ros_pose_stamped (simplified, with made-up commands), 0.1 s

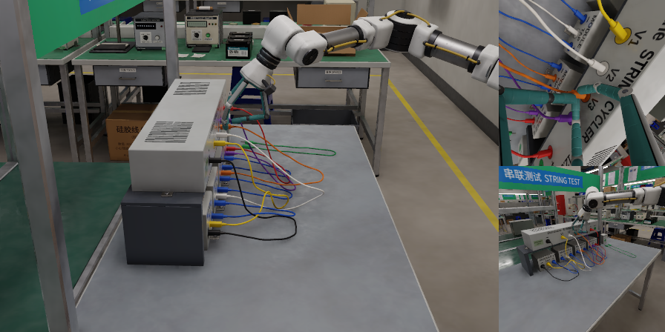R 866 -237 977, 55 0 -84, 84 -1 55, 15, tips 0 -16 168, 9 -8 193, -10 -8 193. Base. Camera 736 1152 1460, 4 -92 -40, -100 -4 0
pose: {position: {x: 0.8663, y: -0.2374, z: 0.9766}, orientation: {x: 0.681, y: 0.674, z: 0.202, w: 0.202}}
gripper: {position: 0.0147}
thumb: {thumb_x: 0.0000, thumb_y: -0.0164, thumb_z: 0.1676}
index: {index_x: 0.0089, index_y: -0.0083, index_z: 0.1926}
middle: {middle_x: -0.0099, middle_y: -0.0077, middle_z: 0.1930}
base: {forward: 0.0000, left: 0.0000, turn_left: 0.000}

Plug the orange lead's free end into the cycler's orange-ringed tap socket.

pose: {position: {x: 0.8757, y: -0.2373, z: 0.9774}, orientation: {x: 0.681, y: 0.674, z: 0.203, w: 0.205}}
gripper: {position: 0.0159}
thumb: {thumb_x: 0.0000, thumb_y: -0.0162, thumb_z: 0.1678}
index: {index_x: -0.0127, index_y: -0.0039, index_z: 0.1863}
middle: {middle_x: 0.0123, middle_y: -0.0037, middle_z: 0.1864}
base: {forward: -0.0001, left: 0.0000, turn_left: 0.000}
